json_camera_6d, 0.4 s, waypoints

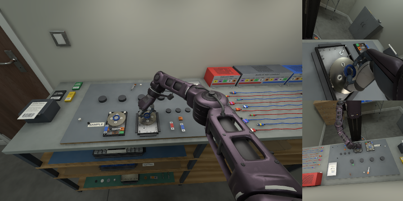R -23 76 637, 0 73 68, -84 37 -40, 18, tips 14 18 91, 14 58 92, 5 38 53, -8 35 47, -18 35 42. Base. Camera 1370, 0 -73 -68
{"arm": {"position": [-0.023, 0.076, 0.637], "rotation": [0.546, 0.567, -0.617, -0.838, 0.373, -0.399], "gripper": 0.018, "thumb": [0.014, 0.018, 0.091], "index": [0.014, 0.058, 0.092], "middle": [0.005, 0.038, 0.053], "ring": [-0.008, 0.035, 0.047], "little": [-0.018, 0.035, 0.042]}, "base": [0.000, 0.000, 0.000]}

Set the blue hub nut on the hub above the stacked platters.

{"arm": {"position": [-0.022, 0.078, 0.639], "rotation": [0.543, 0.571, -0.615, -0.840, 0.369, -0.398], "gripper": 0.003, "thumb": [0.014, 0.024, 0.089], "index": [0.015, 0.050, 0.089], "middle": [0.005, 0.038, 0.053], "ring": [-0.008, 0.035, 0.048], "little": [-0.018, 0.034, 0.043]}, "base": [0.000, -0.001, 0.000]}
